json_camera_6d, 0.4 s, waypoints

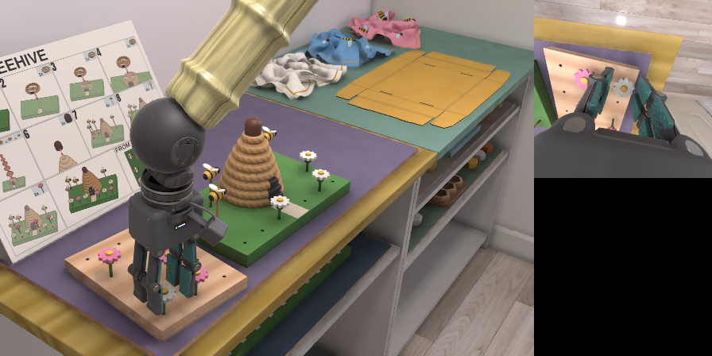R -137 144 900, -10 84 53, -71 31 -63, 40. Camera 1414, 5 -87 -49
{"arm": {"position": [-0.137, 0.144, 0.900], "rotation": [0.695, 0.443, -0.566, -0.712, 0.315, -0.627], "gripper": 0.040}}

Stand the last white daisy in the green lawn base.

{"arm": {"position": [-0.138, 0.147, 0.901], "rotation": [0.693, 0.443, -0.569, -0.714, 0.315, -0.625], "gripper": 0.040}}
